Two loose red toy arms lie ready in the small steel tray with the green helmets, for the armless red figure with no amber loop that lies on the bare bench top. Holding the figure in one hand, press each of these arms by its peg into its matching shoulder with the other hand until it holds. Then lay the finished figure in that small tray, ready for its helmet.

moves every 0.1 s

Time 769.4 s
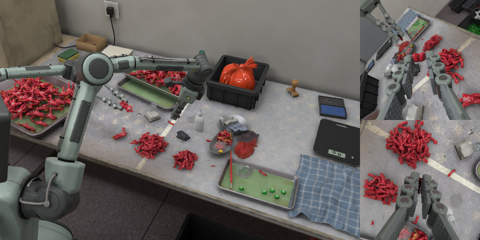C540 R497705508464592517511487598005e445630459 L448705522583527452445549433020e335667498

R474498511502483505500e494509511
R475498511502483506500e498507507
R475498510502483506500e502504503
R477499509503483506500
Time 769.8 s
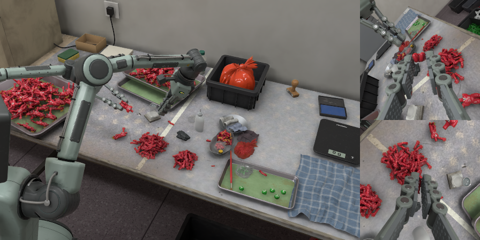C540 R486704512453588508486484598005e444633463 L448705522583527452445549433020e335667498

R478500509504483507500
R479501508504483507500
R480501507504484507500
R482501506504484508500
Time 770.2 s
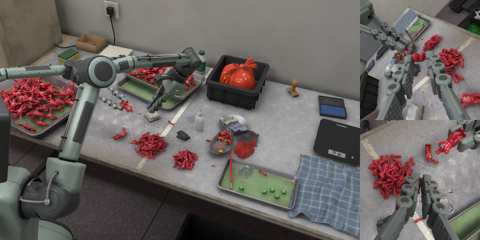C540 R477704516443582500464475590005e445636464 L448705522583527452445549433020e335667498

R485502505505484508500e505512509
R486503505505484508500e504513510
R484503505505485508500
R483502504504489506500
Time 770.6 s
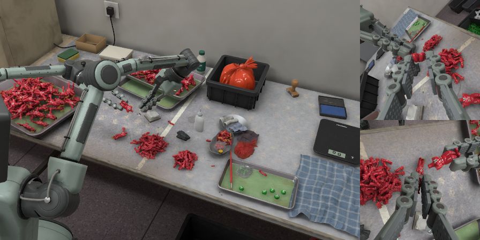C540 R470706518435575491448464577005e448641468 L448705522583527452445549433020e335667498

R482500503502494504500
R485498503501497502500
R491497502
R496498501
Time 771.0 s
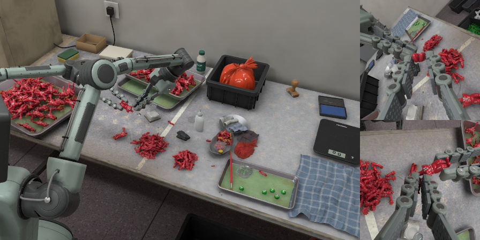C540 R464705519433574490446461574005e445641469 L448705522583527451445549433020e335667498

hold
hold
hold
R500500500501500502500
R499501500502499503500
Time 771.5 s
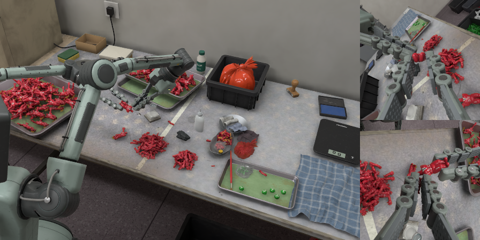C540 R464705519432573490446460574005e445640469 L448705522583527452445549433020e335667498

R498501500502499503500
R498500500
R499499500500500501500
hold
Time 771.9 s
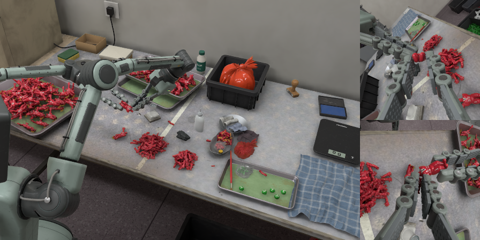C540 R464705519430571491447457573005e446641468 L448705522583527452445549433020e335667498

hold
R499499500
R497498500
hold
hold
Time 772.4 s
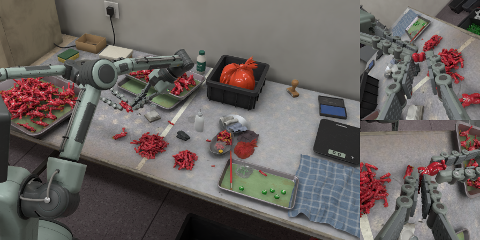C540 R463704519430571491447457573005e445640468 L448705522583527451445549433020e335667498

R500500500
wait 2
R498499500
R497498501
R496497502
R497497501
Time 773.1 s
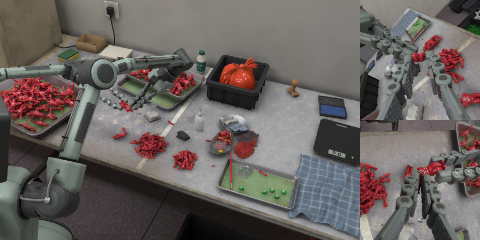C540 R462704519431571491447458573005e445640468 L448705522583527451445549433020e335667498

R497498501
hold
hold
R499500500
R501501499
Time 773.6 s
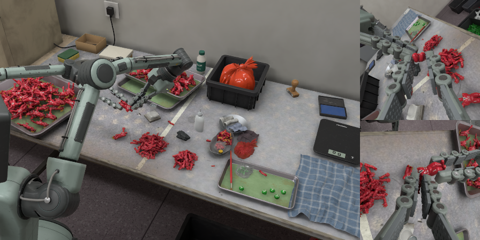C540 R462704519431572491446458573005e444640468 L448704522583527451445549433020e334667498

R502501499
R502501499
hold
hold
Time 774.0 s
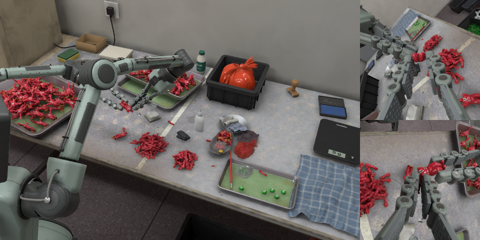C540 R463704519430571491447457573005e445640468 L448705522583527451445549433020e335667498

R500500500e503499498
R499499501500500500510
R499499501500500500507
hold
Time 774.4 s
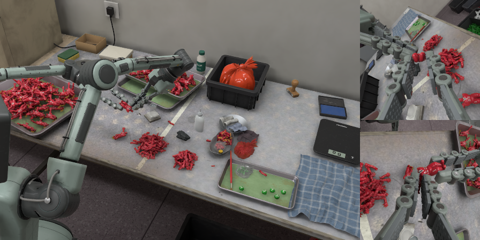C540 R463704519430571490447458573005e446640468 L448705522583527452445549433020e335667498

hold
hold
hold
hold
hold
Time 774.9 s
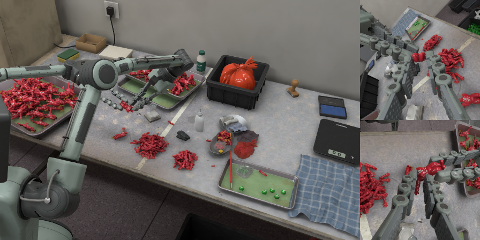C540 R463704519430571491447457573013e446640468 L448705522583527452445549433020e335667498

R504496500
R508492500500500500525
R515490500
R522490499501499498500
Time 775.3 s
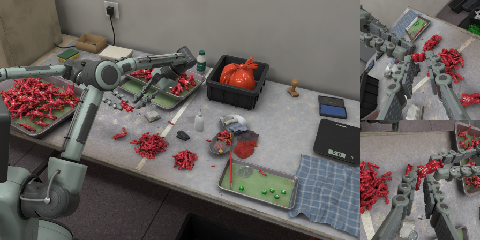C540 R466701519430571491447458573013e448641468 L448705522583527452445549433020e335667498

R533493493504498494500e515500494
R542497488506497490500e514496491
R547501483505497489500e515498492
R547505481504497490500e516501492
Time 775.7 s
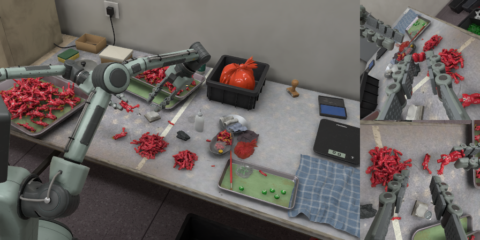C540 R484699515440580493439460568038e455641465 L448705522583527452445549433020e335667498

R547507481504497491500e516506496
R547508480504498492500e516509500
R546509480503498493500e519509497
R546510479503498493500e523509493
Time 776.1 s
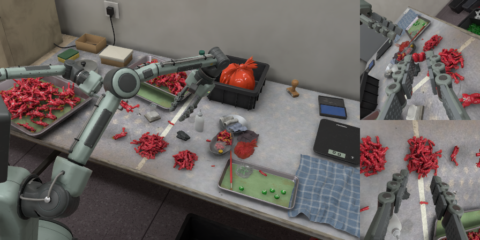C540 R505703506450587496432464564038e463644463 L448705522583527452445549433020e335667498

R546511478502498493500e523509491
R545512477502497493500e523509490
R544513476503497493500e522509489
R544514474503498493500e521509488
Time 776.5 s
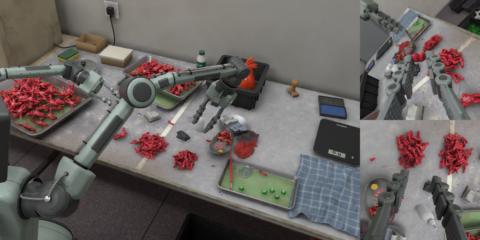C540 R525708495459591498426468559038e474648458 L448705522583527452445549433020e335667498

R542514474502498493500
R541515473502497492500
R541517473502497492500
R541518475503497492500
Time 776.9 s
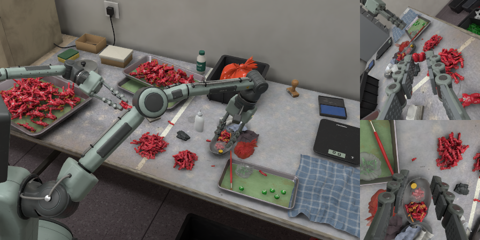C540 R543715484469595500421475555038e483653453 L448705522583527452445549433020e335667498

R542520476503497491500
R542522478502497491500
R542524482502497490500
R541526486503497489500
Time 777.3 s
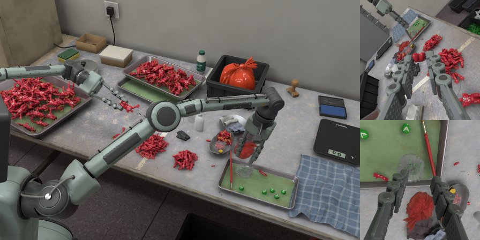C540 R562724474482598502415483551038e491662448 L448705522583527452445549433020e335667498

R537525493503497489500
R531522499502497491500
R521517502502497493500
R513511503502498495500
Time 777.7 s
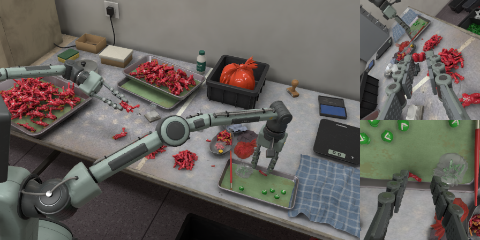C540 R575734472495600505411493546038e497671444 L448705522583527452445549433020e335667498

hold
hold
R500500501
hold
hold
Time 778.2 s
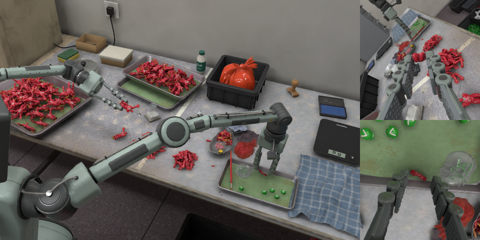C540 R577735472497600506411495545038e497672444 L448705522583527452445549433020e335667498

R500503500
R501506499
R501508499
R500508500
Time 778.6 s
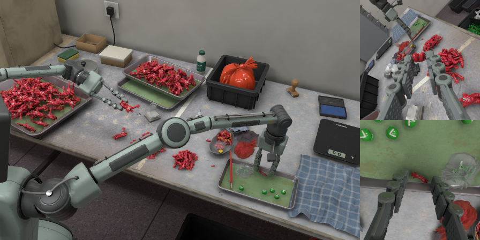C540 R577737472497600506411494545038e497673444 L448705522583527452445549433020e335667498

R500507500
R500506500
hold
R500502500
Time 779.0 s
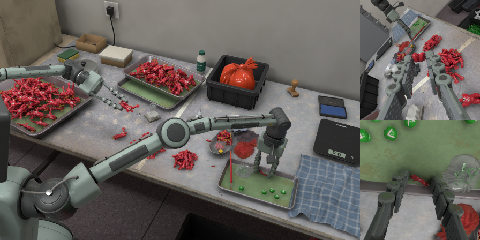C540 R577740472497600506411495545038e497673445 L448705522583527452445549433020e335667498

hold
R500502500500501500490
hold
hold
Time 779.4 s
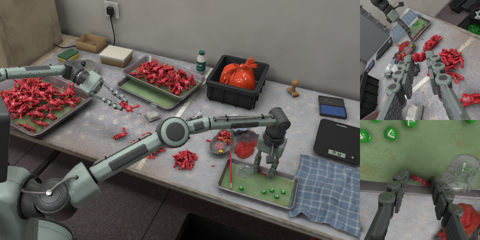C540 R577740472497600505411495546033e497673445 L448705522583527452445549433020e335667498

hold
hold
hold
hold
hold
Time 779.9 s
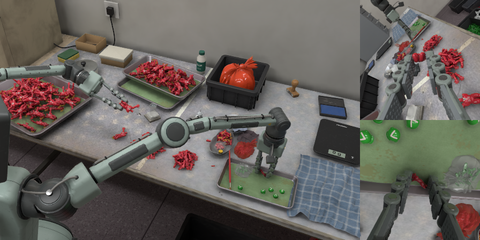C540 R577740472497600506411495546028e497673446 L448705522583527452445549433020e335667498

R500498497
R500495494
R500495487
R499498481
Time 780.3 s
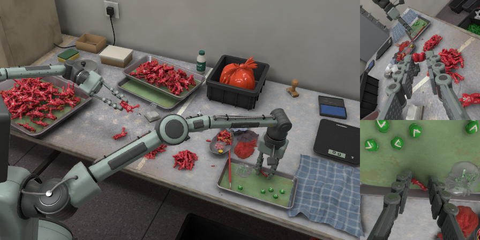C540 R577738468497600506411495546028e496670445 L448705522583527451445549433020e335667498

R499503485
R499505494500499500509
hold
hold
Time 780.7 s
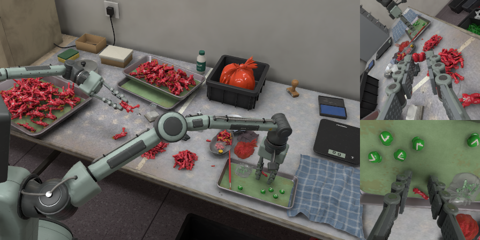C540 R577740465497600506411495545028e495668446 L448705522583527451445549433020e335667498

R500500500
hold
hold
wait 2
R500495500500501500476
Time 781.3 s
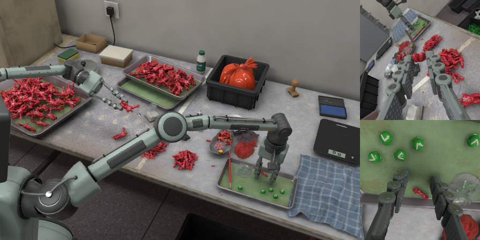C540 R577740465497600506411495545037e495668446 L448705522583527452445549433020e335667498

R500489500499500500500
R497487500497495498500
R494489500494489496500
R493491501492486496500
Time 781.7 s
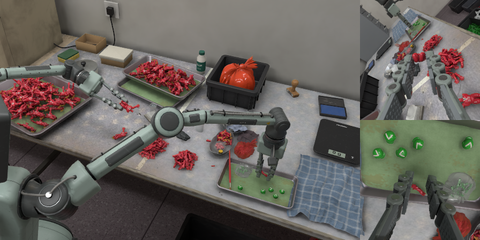C540 R575735465500600501408499539016e492665449 L448705522583527451445549433020e335667498

R494494501490486496500
R496497501490486496500
R497497503490485497500
R498498504489485498500
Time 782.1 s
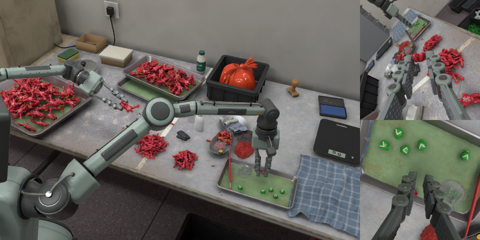C540 R573733466507599487402509516013e486664456 L448705522583527451445549433020e335667498

R499499505489485498500
R500500505489485498500
R501500506489486499500e494517512
R503502507489486499500e498521511
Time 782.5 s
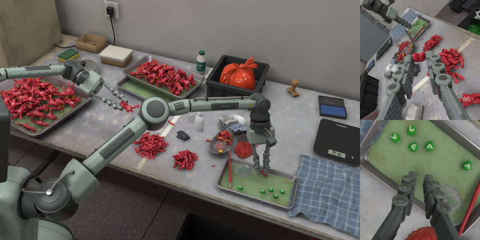C540 R573732468514595473401512492013e483670462 L448705522583527452445549433020e335667498

R505504508489486500500
R505504507489487500500
R505504506489487501500e505522501
R504504506490489501500
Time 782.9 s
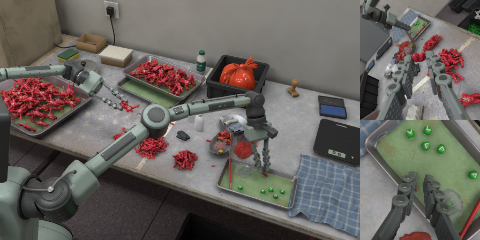C540 R575734471520589460405508470013e484679463 L448705522583527452445549433020e335667498

R504505504492492501500
R502502502
R501500500499499500500
hold
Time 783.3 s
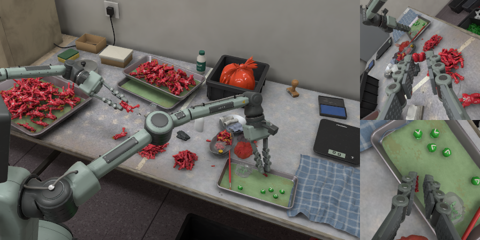C540 R576735472523586455408505462013e486683462 L448705522583527452445549433020e335667498

R500500501
hold
hold
R500503500
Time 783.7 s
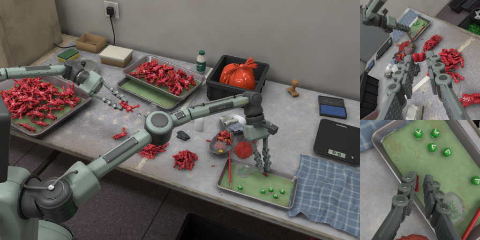C540 R576735472523586455408505462013e486683462 L448705522583527452445549433020e335667498

R500507500
R500508500
R500508500
R500507500
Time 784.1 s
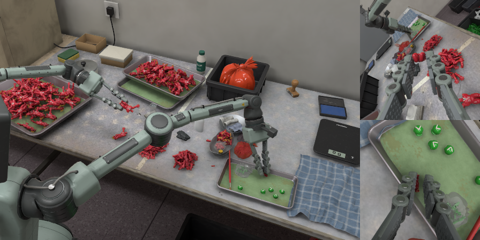C540 R576739472523586455408505462013e486685462 L448705522583527452445549433020e335667498

R500506500
hold
R500502500
R500502500501500500487
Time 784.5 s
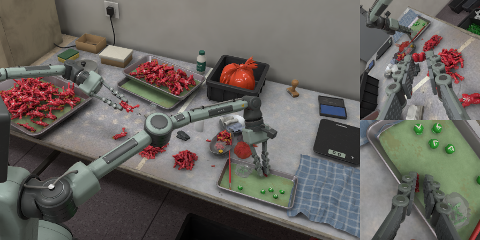C540 R576739472523586455408505462012e486685462 L448705522583527452445549433020e335667498

hold
hold
hold
hold
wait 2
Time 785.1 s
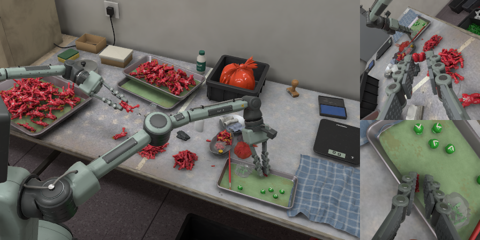C540 R576739472523587456408505462011e485685463 L448705522583527452445549433020e335667498

hold
hold
hold
hold
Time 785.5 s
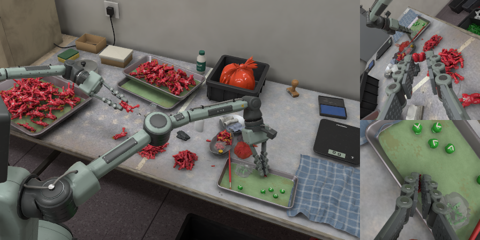C540 R576739472523587456408505462005e485685463 L448705522583527452445549433020e335667498

hold
hold
hold
R501496500 L500500499504497499500
R500490500 L500500498507494498500
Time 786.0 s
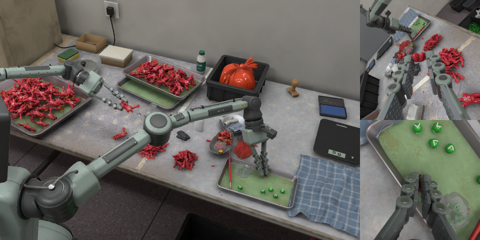C540 R576739473523587456408505462005e485685463 L448705522584527454446551433020e333666498

R497482500503500503500 L499499497510491498500
R493478502507499505500 L499499497513489498500
R489479503510498508500 L500499496514489498500
R483481506512498510500 L500500495514489498500
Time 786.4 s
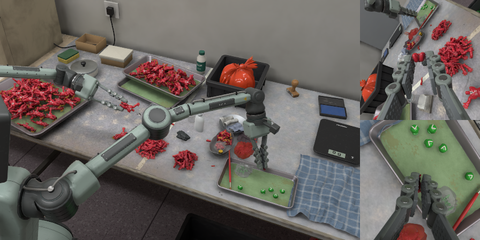C540 R573730473517592465408502461005e485677462 L448705520591531473459565436020e323659496

R478484509513498510500e490468500 L500500495514488499500
R472484513514498510500 L500500495515488499500
R466484517514498510500 L500500494515489500500
R461486519514497510500 L501501494514489501500
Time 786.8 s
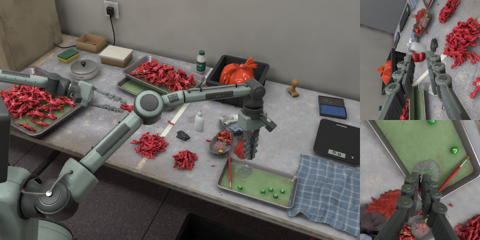C540 R561723479503599486409497458005e478663463 L448705518594533497470579446020e314656495

R457488520514497510500 L502501495514489501500
R454488521513498510500e474469502 L502501494514489502500
R453489522513498509500e473469500 L501501495514488503500
R452490522513498509500e473472499 L501500494514488503500
